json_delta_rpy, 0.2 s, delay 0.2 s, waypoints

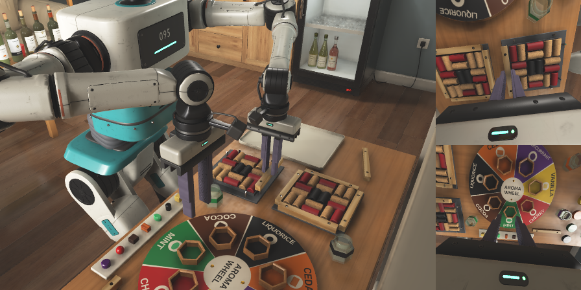R 400 -300 167, 0 0 -100, -17 -99 0, 40. L 447 16 55, 0 0 -100, -100 8 0, 15. Base. Camera 688 -773 668, -38 75 -55, 89 45 -1

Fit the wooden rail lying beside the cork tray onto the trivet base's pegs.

{"right": {"position": {"x": 0.3, "y": 0.6, "z": 0.7}}, "left": {"position": {"x": 0.6, "y": 0.4, "z": -5.5}, "grip": 0.10}}
